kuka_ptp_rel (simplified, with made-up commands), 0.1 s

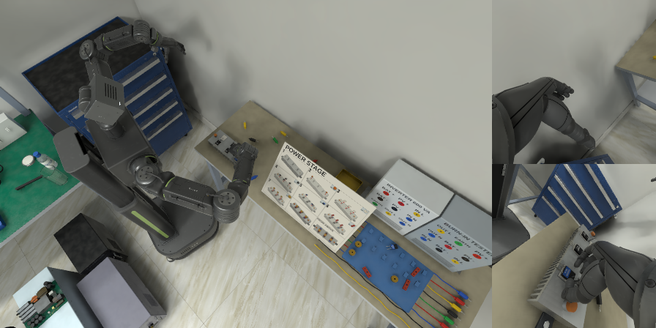R joints 93 61 -111 108 120 -49 -74, 444 -185 50, 12 2 -99, -19 98 0, 15, tips 15 20 90, 14 58 92, 5 37 62, -8 33 53, -18 33 48. L joints 147 78 -118 119 90 -81 40, 448 330 312, 0 0 -100, -100 0 0, 81, tips 13 10 103, 18 -89 104, 3 -90 105, -11 -90 102, -24 -88 86. Torso joints 678. Base. Camera 172 -795 1211, 22 42 -88, 82 -56 -7

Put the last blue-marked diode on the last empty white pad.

R: PTP_REL {A1 1.75, A2 0.61, A3 -0.22, A4 0.98, A5 0.45, A6 -0.85, A7 0.83}
R: GRIP(14.4)
L: PTP_REL {A1 0.04, A2 -0.05, A3 0.03, A4 -0.06, A5 0.06, A6 -0.04, A7 -0.02}
